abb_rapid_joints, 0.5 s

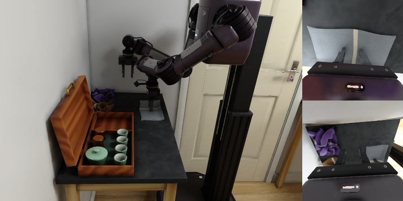R joints 8 -5 19 107 -17 -114 87, 455 -310 148, 0 0 -100, -100 -1 0, 40. L joints 46 -11 -84 64 -81 -45 159, 321 -140 17, 0 0 -100, 1 -100 0, 44. Torso joints 847. Base. Camera 454 1040 600, -10 -90 -41, -99 8 6
T_ROB_R: MoveAbsJ [8.1,-4.6,19.5,107.2,-17.1,-114.0,86.6], vmax, fine, tool0;
T_ROB_R: g_MoveTo 39.7;
T_ROB_L: MoveAbsJ [46.0,-10.6,-83.9,64.3,-80.5,-44.7,158.8], vmax, fine, tool0;
T_ROB_L: g_MoveTo 43.6;
Set_torso [846.9];
Set_base [0.0,0.0,0.0];

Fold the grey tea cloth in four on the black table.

T_ROB_R: MoveAbsJ [8.2,-4.6,19.5,107.1,-17.1,-114.0,86.6], vmax, fine, tool0;
T_ROB_L: MoveAbsJ [45.8,-10.6,-84.2,63.8,-79.6,-44.6,158.0], vmax, fine, tool0;
